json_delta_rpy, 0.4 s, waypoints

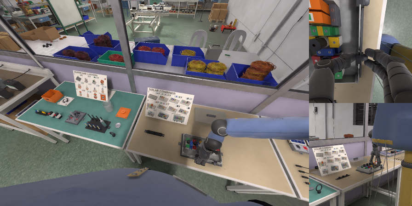R 387 -251 69, -5 0 -100, -100 3 5, 20, tips 0 -22 175, 15 20 177, -15 21 178. Base. Camera 131 12 905, 62 16 -77, 24 -97 -1

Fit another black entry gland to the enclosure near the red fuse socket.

{"arm": {"position": {"x": -0.4, "y": -0.7, "z": -10.0}, "grip": 0.03, "thumb": {"thumb_x": 0.0, "thumb_y": 8.5, "thumb_z": -2.9}, "index": {"index_x": 0.0, "index_y": -7.3, "index_z": -2.2}, "middle": {"middle_x": 0.0, "middle_y": -8.6, "middle_z": -2.9}}}
